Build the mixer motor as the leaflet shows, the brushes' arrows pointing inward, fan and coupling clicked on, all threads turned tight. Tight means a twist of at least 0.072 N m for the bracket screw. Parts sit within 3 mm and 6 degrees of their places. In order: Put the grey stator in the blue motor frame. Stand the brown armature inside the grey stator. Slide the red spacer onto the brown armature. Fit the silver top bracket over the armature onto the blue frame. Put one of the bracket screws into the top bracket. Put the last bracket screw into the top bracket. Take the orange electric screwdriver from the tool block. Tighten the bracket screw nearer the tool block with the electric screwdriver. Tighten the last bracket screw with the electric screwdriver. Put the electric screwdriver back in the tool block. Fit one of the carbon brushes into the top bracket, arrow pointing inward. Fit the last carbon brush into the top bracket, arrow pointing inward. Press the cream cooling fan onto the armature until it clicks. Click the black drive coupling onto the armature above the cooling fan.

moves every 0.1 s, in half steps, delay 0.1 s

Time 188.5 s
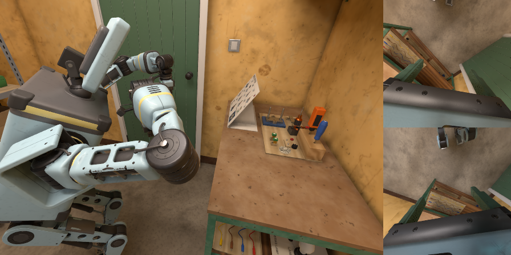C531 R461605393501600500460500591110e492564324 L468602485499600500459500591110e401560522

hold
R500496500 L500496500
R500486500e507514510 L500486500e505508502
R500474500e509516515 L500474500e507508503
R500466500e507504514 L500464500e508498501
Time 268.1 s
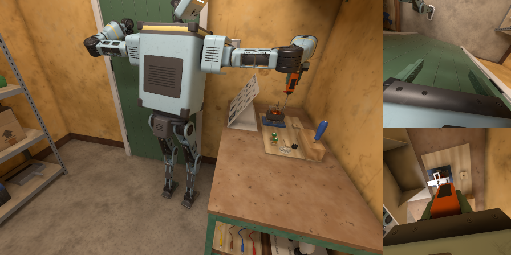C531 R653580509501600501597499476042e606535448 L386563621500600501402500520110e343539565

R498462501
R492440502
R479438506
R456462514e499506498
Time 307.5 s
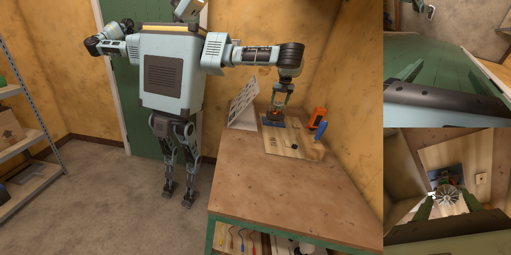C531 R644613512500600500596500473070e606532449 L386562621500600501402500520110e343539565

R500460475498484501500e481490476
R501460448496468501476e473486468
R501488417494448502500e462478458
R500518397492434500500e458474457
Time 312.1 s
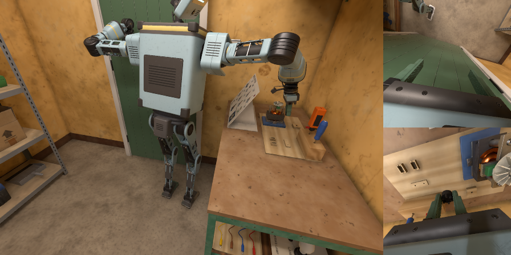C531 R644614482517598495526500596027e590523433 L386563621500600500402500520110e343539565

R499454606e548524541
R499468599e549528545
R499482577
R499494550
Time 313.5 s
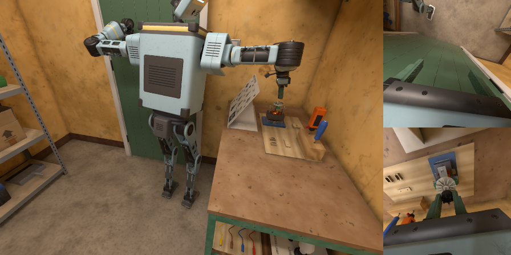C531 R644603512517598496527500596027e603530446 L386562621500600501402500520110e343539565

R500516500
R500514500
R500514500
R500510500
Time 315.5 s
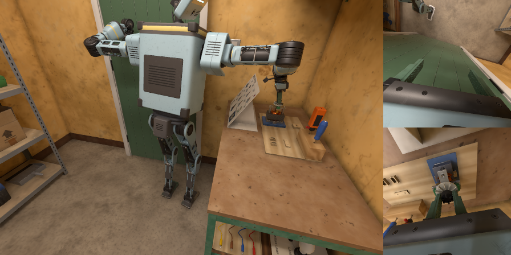C531 R643610512518598496526499596027e604530447 L386563621500600500402500520110e343539565

R500494500
hold
hold
hold
hold
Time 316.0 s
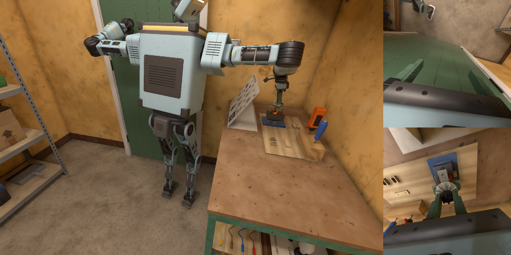C531 R643610511517598496526499596027e604530447 L386562621500600501402500520110e343539565

R500498500500500500514
R500500500
hold
hold
R498492499
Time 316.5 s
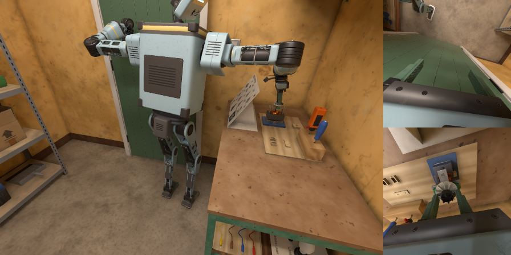C531 R644609512518598496527499596041e604530447 L386562621500600501402500520110e343539565

R497476497
R492458484501500504500
R485448467500500508529e470486466
R475446443501500512500e452480451
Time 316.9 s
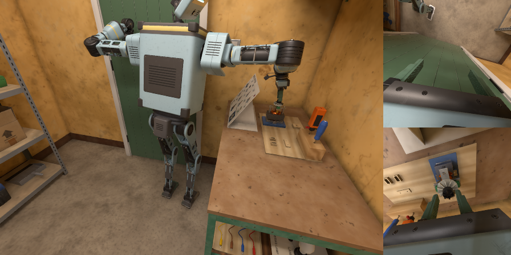C531 R643604510516599496526499596041e602528445 L386562621500600501402500520110e343539565

R464450425504500515500e437474442
R462456419504500515500e431474444
R466460424504500515500
R473472445501500512500
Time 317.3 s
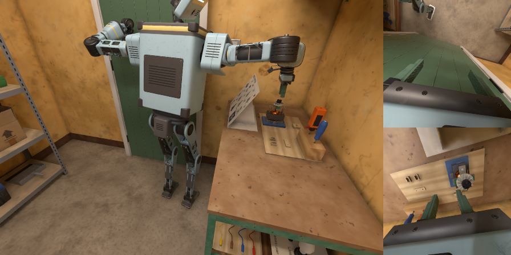C531 R636593495506600499526500596051e589523433 L386562621500600501402500520110e343539565

R485482467502500506500
R494494485501500504500
R498498494
hold
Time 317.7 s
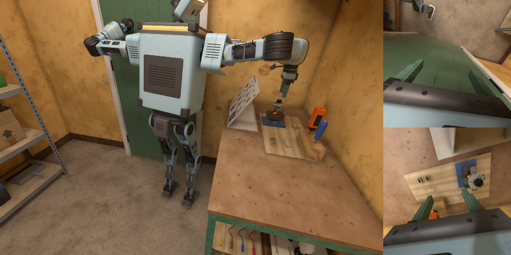C531 R632589486500600500526500596070e582521428 L386562621500600501402500520110e343539565

hold
hold
hold
hold
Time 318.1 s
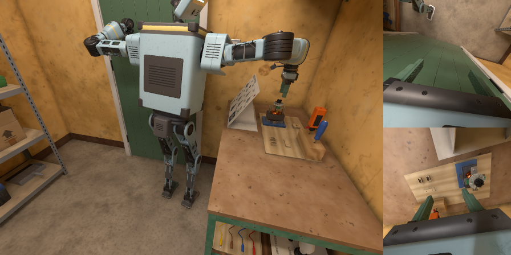C531 R632588486500600500526500596070e582521428 L386562621500600501402500520110e343539565

hold
hold
hold
hold
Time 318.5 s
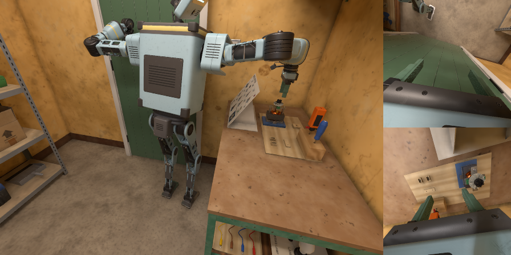C531 R632588486500600500526500596070e582521428 L386562621500600501402500520110e343539565

done
